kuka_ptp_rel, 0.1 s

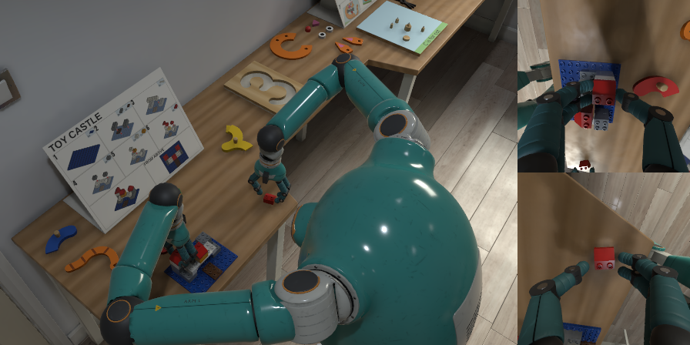R joints 77 64 -75 126 73 -80 -111, 365 -176 33, -1 0 -100, -98 -20 1, 41, tips 0 -30 145, 12 28 146, -12 28 146. L joints 84 56 -68 108 -99 89 65, 450 150 79, -2 3 -100, 99 -10 -2, 29, tips 0 24 145, 12 -22 147, -12 -23 146. Torso joints 442. Base. Camera -56 599 1195, 32 -55 -77, -86 -52 1

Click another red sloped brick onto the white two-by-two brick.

R: PTP_REL {A1 -0.29, A2 -0.24, A3 -0.24, A4 -0.26, A5 -0.46, A6 0.23, A7 -0.01}
R: GRIP(41.2)
L: PTP_REL {A1 0.10, A2 0.08, A3 0.10, A4 0.11, A5 0.16, A6 0.13, A7 0.04}
L: GRIP(34.2)
L: SET_thumb({thumb_x 0.0, thumb_y 1.8, thumb_z 0.1})
L: SET_index({index_x 0.0, index_y -1.7, index_z 0.1})
L: SET_middle({middle_x 0.0, middle_y -1.7, middle_z 0.0})
